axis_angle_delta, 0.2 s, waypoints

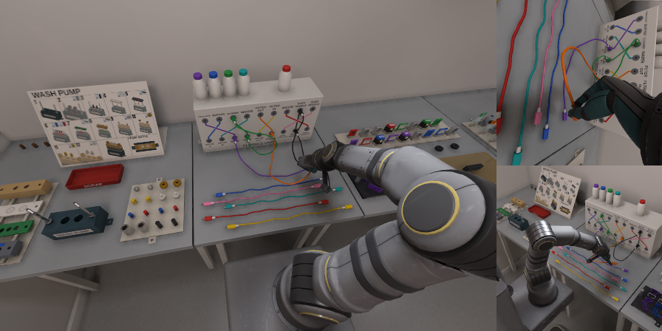R 411 -148 106, 18 -47 -86, 73 65 -20, 0, tips 12 30 106, 14 44 106, 6 37 57. Base. Head -10 51. Camera 14 145 675, 62 -11 -78, -17 -98 0

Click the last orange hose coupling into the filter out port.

position: 2.2 4.4 3.3; rotation: 0.04 0.46 0.89 15.6; thumb: 0.2 1.3 -0.4; index: 0.2 -1.0 -0.3; middle: 0.0 0.0 -0.1
base: 0.0 0.0 0.0
